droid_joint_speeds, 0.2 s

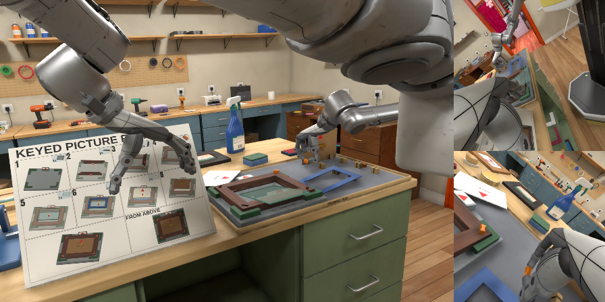R joints 27 61 -53 130 19 -76 75, 551 -267 928, 3 -1 -100, 100 -5 3, 5, tips 17 36 122, 19 65 124, 7 48 68, -11 47 60. L joints 72 100 -79 123 133 -57 -69, 447 365 1068, 0 0 -100, 5 100 0, 104, tips 7 24 126, 25 -126 126, 7 -127 126, -11 -127 123. Torso joints 796. Base. Camera -61 605 1266, 74 -61 -26, -65 -76 -7

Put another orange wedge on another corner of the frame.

[0.24, -0.39, -0.24, 0.11, -0.07, -0.30, -0.08, 1.00, 0.000, 0.000, 0.000, 0.000, 0.000, 0.000, 0.000, 0.000, 0.000, 0.000, 0.000, 0.000, -0.01, 0.00, 0.00, 0.00, 0.00, 0.01, 0.00, 0.00, 0.000, 0.000, 0.000, 0.000, 0.000, 0.000, 0.000, 0.000, 0.000, 0.000, 0.000, 0.000, 0.003, 0.000, 0.000, 0.00]
